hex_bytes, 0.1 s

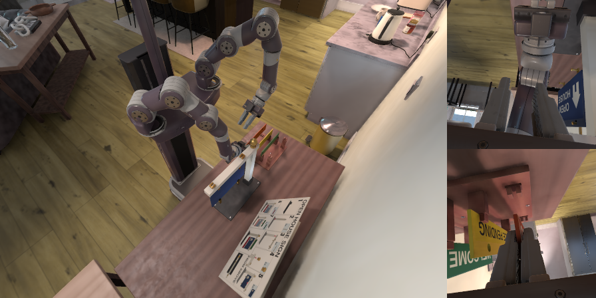R 117 981 720, 53 57 63, -77 0 64, 8. L 83 769 703, -54 71 -45, 64 0 -76, 30. Base. Camera 1071, -2 81 58, 100 2 0

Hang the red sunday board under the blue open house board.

800800800800800800FFF800800800800800800AF8800800800
